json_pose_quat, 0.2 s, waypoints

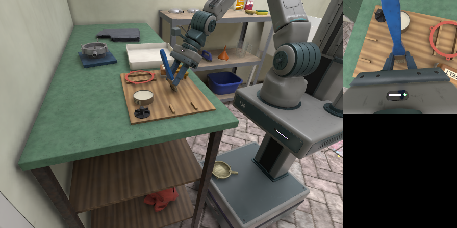R 455 -168 877, 56 13 -82, 22 -98 -1, 31. Base. Camera 728 405 1195, -34 -72 -60, -91 41 3
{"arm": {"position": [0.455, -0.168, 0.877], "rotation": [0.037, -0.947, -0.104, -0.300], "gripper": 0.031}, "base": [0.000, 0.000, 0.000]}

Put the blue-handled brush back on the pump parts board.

{"arm": {"position": [0.477, -0.163, 0.875], "rotation": [0.036, -0.947, -0.104, -0.302], "gripper": 0.000}}
